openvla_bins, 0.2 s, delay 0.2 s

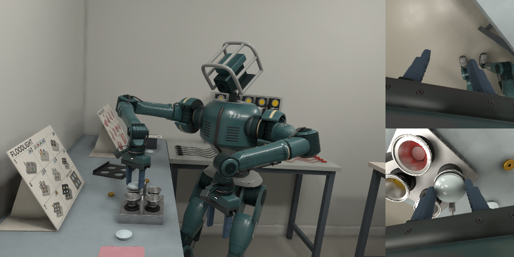R -227 215 1212, -8 98 19, -85 -17 50, 51. L 77 310 964, -10 97 21, -58 -23 78, 66. Base. Camera 574, 9 -98 -20

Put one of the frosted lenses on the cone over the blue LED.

127 129 128 128 128 128 95 128 128 128 128 128 128 152 128 128 128
